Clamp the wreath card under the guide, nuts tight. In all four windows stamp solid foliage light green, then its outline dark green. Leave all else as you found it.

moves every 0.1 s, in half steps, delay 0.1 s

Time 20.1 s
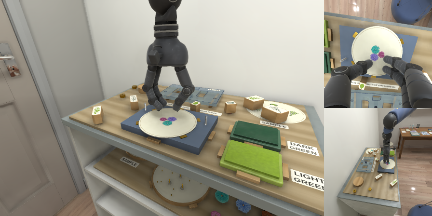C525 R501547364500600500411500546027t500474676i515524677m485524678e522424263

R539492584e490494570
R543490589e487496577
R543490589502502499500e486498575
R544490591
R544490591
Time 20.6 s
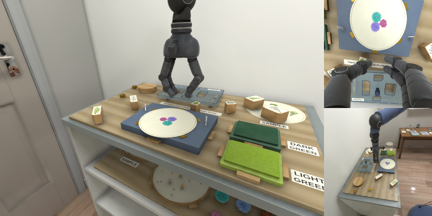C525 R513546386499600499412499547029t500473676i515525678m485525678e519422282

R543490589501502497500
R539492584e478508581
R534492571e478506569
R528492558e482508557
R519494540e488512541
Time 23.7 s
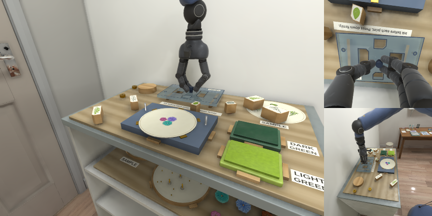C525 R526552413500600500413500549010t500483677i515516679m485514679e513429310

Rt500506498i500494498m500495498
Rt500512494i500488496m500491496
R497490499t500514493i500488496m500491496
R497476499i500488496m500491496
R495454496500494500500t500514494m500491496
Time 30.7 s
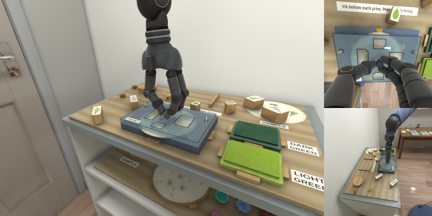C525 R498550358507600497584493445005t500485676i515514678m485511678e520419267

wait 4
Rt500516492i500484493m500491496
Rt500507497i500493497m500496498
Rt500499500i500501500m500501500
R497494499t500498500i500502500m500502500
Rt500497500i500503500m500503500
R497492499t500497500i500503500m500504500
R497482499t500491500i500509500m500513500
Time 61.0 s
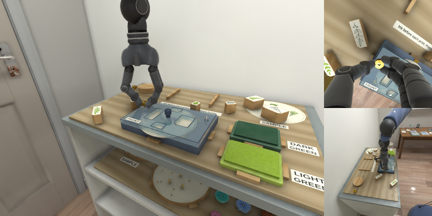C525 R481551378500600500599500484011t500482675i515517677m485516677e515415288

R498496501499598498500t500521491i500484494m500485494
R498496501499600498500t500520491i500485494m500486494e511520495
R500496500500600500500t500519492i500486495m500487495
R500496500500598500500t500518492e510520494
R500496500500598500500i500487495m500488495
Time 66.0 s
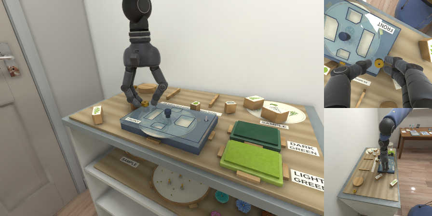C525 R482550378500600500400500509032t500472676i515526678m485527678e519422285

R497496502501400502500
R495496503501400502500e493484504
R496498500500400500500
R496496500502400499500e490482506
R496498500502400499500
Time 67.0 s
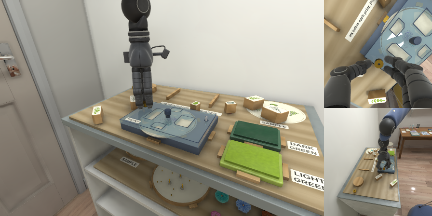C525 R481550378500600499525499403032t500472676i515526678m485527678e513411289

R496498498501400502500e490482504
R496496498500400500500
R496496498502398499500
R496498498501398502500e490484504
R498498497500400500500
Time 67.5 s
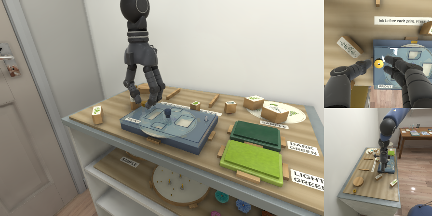C525 R481550378500600500588500452032t500472676i515526678m485527678e511407290

R497496499500400500500
R496498498500404500500e503504498
R496498498501410502500e529546482
R498500497500430500500e542566476
R501500497500462500500
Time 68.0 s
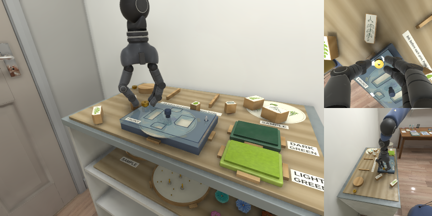C525 R480550378500600500594500535032t500472676i515526678m485527678e511406290

hold
Ri500501500
hold
hold
R499500498t500502501i500496500m500496500e510518494
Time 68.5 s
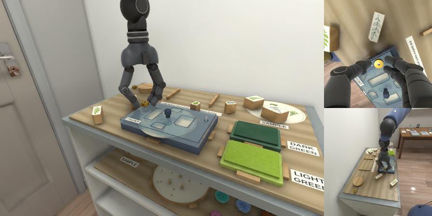C525 R481550378500600500590500544032t500472676i515527678m485527678e514411288

Rt500510501i500494500m500494500e515528493
R497500499t500510500e515530493
R496498500500502500500t500506500i500494500m500494500e513526494
Rt500501500i500494500m500494500e510520494
R498498501500506500500t500511495i500492497m500492497
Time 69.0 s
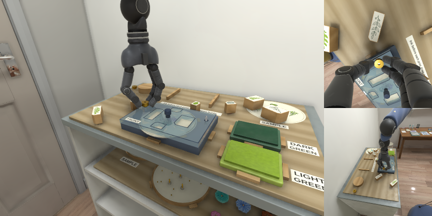C525 R481551377500600500590500543018t500479677i515520678m485520678e516416287

R498498501500526500500t500515494i500492496m500491496
R497498502500550500500t500510496i500497498m500497498
R497496502499572498500t500511496i500494498m500496498e506514498
R497496502499588498500t500513494i500491496m500493497
R497496502499598498500t500515494i500490496m500491497e510518496
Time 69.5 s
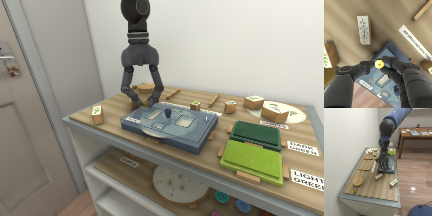C525 R481551378500600500600500504013t500482676i515518677m485517677e517419287

R498496501500600500500
R500496500500600500500t500516494i500489496m500490497e508520495
R500496500499598498500
R500496500499598498500t500515494m500491497
R500498500499600498500e508520495
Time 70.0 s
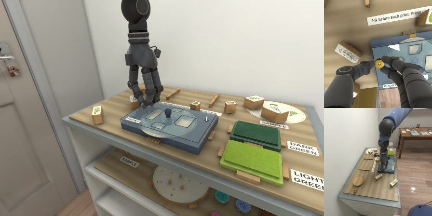C525 R481551379500600500566500425012t500482676i515518677m485516677e519423286

R499498498500600500500t500513495i500491497m500493497
R499496498499598498500e504504495
R502498496499598498500t500512495i500492498m500497499e500498500
R498498501500468500500m500499500e503506498
hold
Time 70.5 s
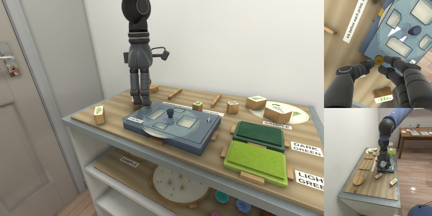C525 R481551378499600500489500401012t500482677i515522678m485511675e520426285

Rt500510496i500487496
Rt500508497m500499500
hold
R497498499500500500500t500504499i500487497m500501501
Ri500487496
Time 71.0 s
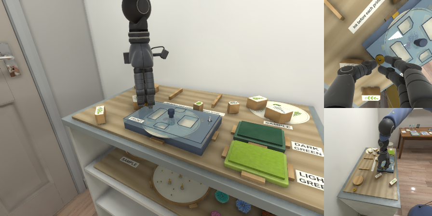C525 R481550378499600500522500403008t500487675i515524679m485510675e520426286

Ri500486496m500501500
Ri500486496
R497496499500500500500
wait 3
Rt500504498i500490497
Rt500501499i500497499
Rt500499500i500501500m500501500
Rt500498500i500502500m500502500
R497498499t500497500i500503500m500504500
Rt500496500i500504500m500505500
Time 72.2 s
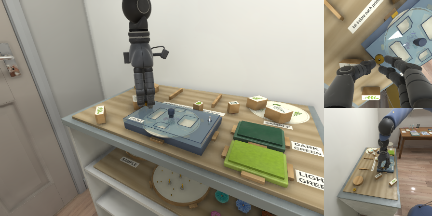C525 R481550378499600499522500402014t500483676i515526679m485513675e520426285

Rt500490500i500506499m500510501
Rm500510502
Ri500502499m500509502
Rt500497501i500497500
Ri500496500m500503501
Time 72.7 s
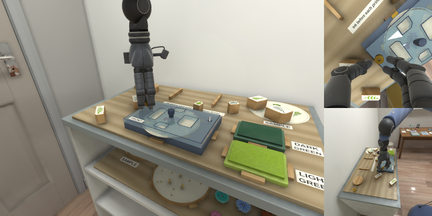C525 R481550378499600499522500402032t500473676i515530678m485525677e520426285

R503498501502498499500
R508500505
R509500504501498497500
R508498502i500499500
R504498500
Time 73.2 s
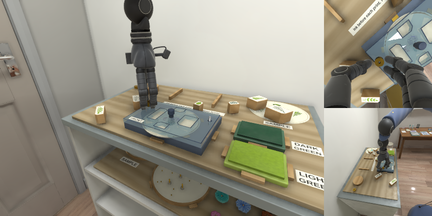C525 R483551379500600500523500403032t500472677i515527678m485526678e520427285

R502498499502500499500
hold
hold
hold
Ri500501500
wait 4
R496498500
hold
Rm500501500
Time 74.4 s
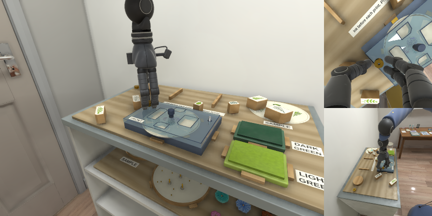C525 R484551379500600500523500403032t500472677i515527678m485526678e520427285

hold
hold
R497496499500482500500
R497494499500462500500
R497494499500436500500e497492499
R497496499500414500500
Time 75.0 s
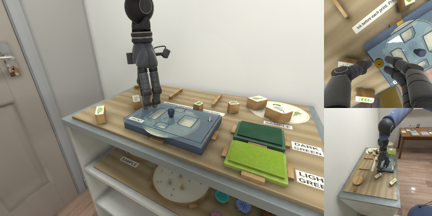C525 R484550379500600500541500409032t500472677i515527678m485527678e520426285

R497496499500402500500e496486500
R496498498500400500500
R496498498502398499500e494484499
R498498497502400499500
R498496497500402500500
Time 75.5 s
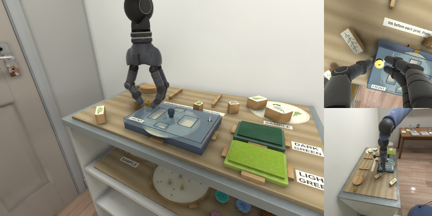C525 R483551378500600501597500474032t500472677i515527678m485527678e519422285

R498496497500410500500e494488502
R497498499500430500500
R497496499500464500500
hold
hold
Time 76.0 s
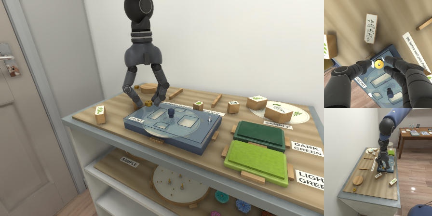C525 R483550378500600501595500531032t500472677i515527678m485527678e517418286

R497498499500500500500
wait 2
Rt500506500i500493500m500493500
R497500499i500490500m500489500
Rt500506500i500495500m500494500
R497498499t500506500i500495500m500495500
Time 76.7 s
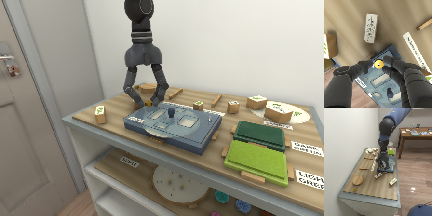C525 R483551378500600501595500532020t500477677i515520678m485520678e517418285

R497498499499502498500t500505498i500497499m500497499
R497498499499508498500t500513494i500490496m500490496
R496498500500526500500t500515493i500489495m500488495
R497496502502548499500t500508497i500494498m500494498
R497496502502572499500t500510496i500492497m500493497e508516495
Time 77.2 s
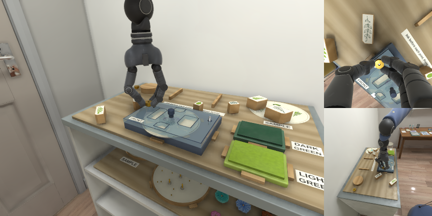C525 R483551378500600500598500519013t500482675i515517677m485517677e517419286

R497496502500588500500t500512495i500491497m500491497
R498496501500596500500t500515494i500489496m500489496e508520497
R498496501500598500500t500516493i500487495m500488495
R498496501500600500500e508520495
R498496501500600500500t500517493i500486495m500487495
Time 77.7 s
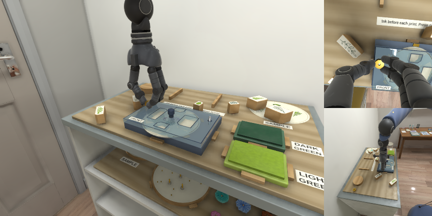C525 R483551379500600500581500442012t500482675i515517677m485517677e519423285

R498496501500598500500e508518495
R498496501500598500500m500488496
R499496498500598500500
R499496498500600500500t500516493i500487495e507520496
R499496498500600500500t500515493i500488495m500489496
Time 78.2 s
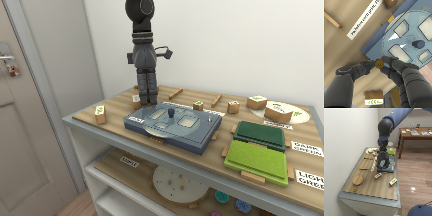C525 R484551379500600501496501400012t500482676i515517677m485516677e521428284

R499496498500598500500t500514494i500489496m500490497e505516497
R499496498500598500500
R496498498500598500500
R496498498500600500500t500513495i500490497m500491497e505518497
R498498497500600500500t500512495i500491497m500493497
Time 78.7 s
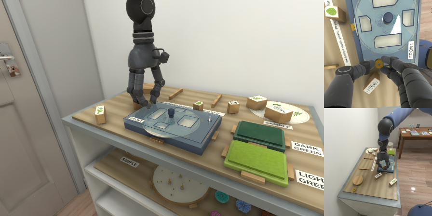C525 R485551379500600501426501433012t500482676i515516677m485516677e522432283

R496498498498598501500
R496498498498598501500e507518496
R496498498500598500500
R495498496500600500500e503514498
R493498497500600500500
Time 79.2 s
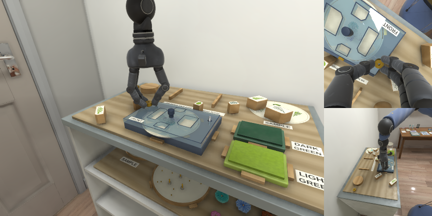C525 R485551378501600501401501516012t500481676i515516677m485516677e523435282

R494498499500598500500
R494498499501598502500e506518491
R493498497501600502500
R493498497500600500500
R493498500500598500500e505516497
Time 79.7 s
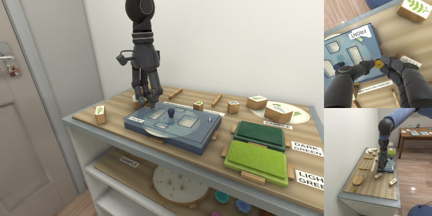C525 R485551378501600501451500587012t500482676i515516677m485516677e524439281

R493498500501596502500t500513495i500490496m500491497e498488497
R493498500501594502500e489462502
R494498502500590500500e489458505
R494498502500574500500
R496498500500540500500
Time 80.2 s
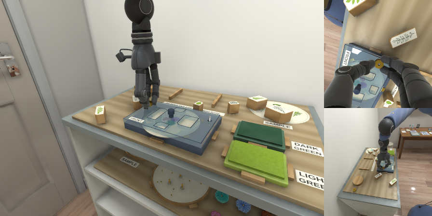C525 R484551378501600500532500595012t500482676i515516677m485516677e523433283

hold
hold
R496494500t500511496i500492497m500492497
R496492500500498500500t500504499i500497499m500497499e501496494
R496492500500488500500t500499500i500501500m500501500e501496494
R496492500502476499500t500498500i500502500m500502500e500496496
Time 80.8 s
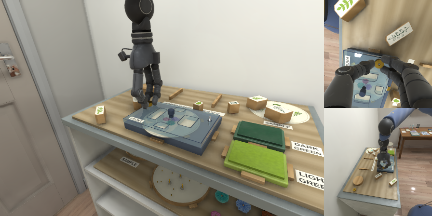C525 R484551378500600500541500591013t500481676i515517678m485517678e523433283

R497494499502454499500t500497500i500503500m500503500e500494496
R498494501500430500500t500496500i500503500m500504500
R500496500500414500500t500493500i500507500m500507500
R500498500500406500500m500507500e496490500
R500498500500404500500i500505500m500505500
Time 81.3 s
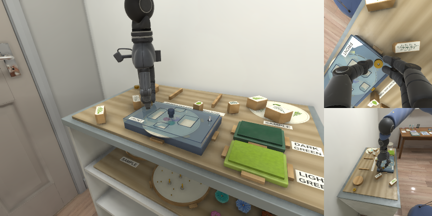C525 R484550378500600501486499599026t500474676i515523678m485523678e522431282

R498496501500402500500m500502500
R500496500500402500500e495488503
R500496500500400500500
R498496501500400500500e495486503
R498498501502398499500
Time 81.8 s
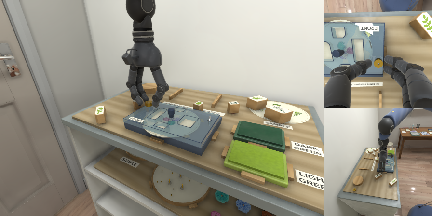C525 R484550378500600500410500543032t500472676i515526678m485527678e520426283

R499496503502398499500e493484504
R498498501499398498500
R497498502499398498500
R497498502500400500500e493486504
R497496502500400500500
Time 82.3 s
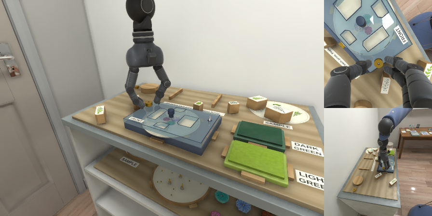C525 R484550379500600500407500463032t500472676i515526678m485527678e519422285

R496494500502398499500
R496498500502398499500e493486504
R496498500500398500500
R494496502500398500500
R494496499500400500500e492484505
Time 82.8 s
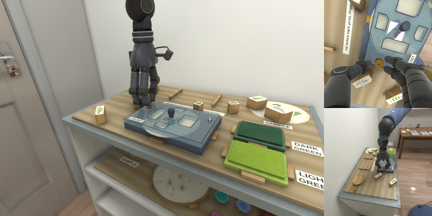C525 R484550379500600500474500404032t500472676i515526678m485527678e517417286

R494496499500400500500
R494496499500398500500
R494498499500398500500e492484505
R496498498502398499500
R496496498502398499500e489480505
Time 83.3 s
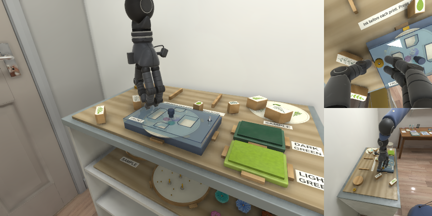C525 R484550379500600500560500420032t500472676i515526678m485527678e514412288

R496496498500398500500
R497496499500400500500
R497498499500400500500e490484506
R498498497500402500500e500500500
R496498498500408500500e526546486
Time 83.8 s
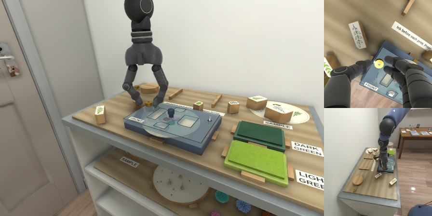C525 R483550378500600500600500499032t500472676i515526678m485527678e511407289

R498500497500430500500e538570478
R501500497500464500500
hold
hold
hold
